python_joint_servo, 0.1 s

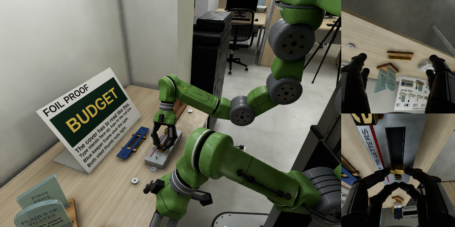R joints 10 -9 42 80 159 138 -31, 492 -141 876, 11 49 -86, -94 33 7, 28, tips 18 -23 146, 18 21 147, -18 9 147, -18 -6 147. L joints 4 -44 81 89 140 119 49, 481 228 986, 47 3 -88, -7 100 0, 126, tips 18 74 147, 18 -74 147, -18 -74 147, -18 74 147. Torso joints 713. Base. Camera 415 487 1478, 5 -82 -57, -100 -6 -1
right.servo_j([0.173, -0.165, 0.736, 1.390, 2.782, 2.410, -0.544])
right.gripper.move(0.028)
right.move_thumb(0.018, -0.023, 0.146)
right.move_index(0.018, 0.021, 0.147)
right.move_middle(-0.018, 0.009, 0.147)
right.move_ring(-0.018, -0.006, 0.147)
left.servo_j([0.075, -0.775, 1.405, 1.546, 2.438, 2.078, 0.861])
left.gripper.move(0.126)
left.move_thumb(0.018, 0.074, 0.147)
left.move_index(0.018, -0.074, 0.147)
left.move_middle(-0.018, -0.074, 0.147)
left.move_ring(-0.018, 0.074, 0.147)
torso.move(0.713)
base.move(0.000, 0.000, 0.000)

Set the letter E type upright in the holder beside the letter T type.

right.servo_j([0.206, -0.177, 0.750, 1.384, 2.764, 2.439, -0.591])
right.gripper.move(0.012)
right.move_thumb(0.018, -0.021, 0.145)
right.move_index(0.018, 0.016, 0.145)
right.move_middle(-0.018, 0.006, 0.145)
right.move_ring(-0.018, -0.002, 0.145)
